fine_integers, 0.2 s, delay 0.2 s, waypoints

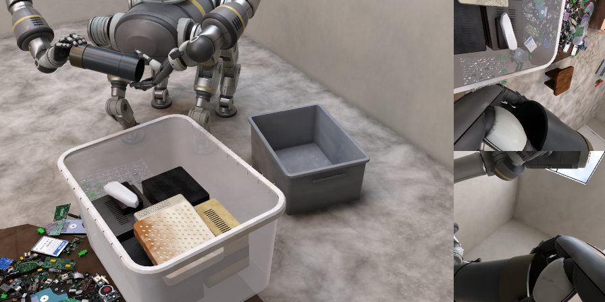R 540 -47 562, 38 91 -15, 3 15 99, 62, tips 13 3 105, 18 77 105, 4 78 105, -11 78 102, -23 74 92. L 548 121 538, 3 -98 17, -19 16 97, 81, tips 13 10 103, 18 -89 104, 4 -90 105, -11 -90 102, -23 -87 86. Camera 1717 772 1151, -78 -26 -57, -29 96 -3
53980,-4656,56208,3925,21591,18403,6233,1271,284,10463,1760,7746,10520,367,7808,10537,-1063,7826,10233,-2319,7412,9199,54825,12092,53848,13974,-1126,1837,8060,1269,1045,10327,1774,-8872,10437,371,-8973,10499,-1059,-9026,10212,-2320,-8705,8620

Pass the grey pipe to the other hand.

53984,-4691,56204,3932,21600,18356,4799,1419,4326,9623,1666,5495,10432,341,6668,10424,-1051,7195,10207,-2274,7487,9192,54882,12153,53935,13975,-1120,1843,7182,1279,120,10429,1760,-8710,10452,372,-8030,10496,-1052,-8192,10220,-2278,-7827,9044
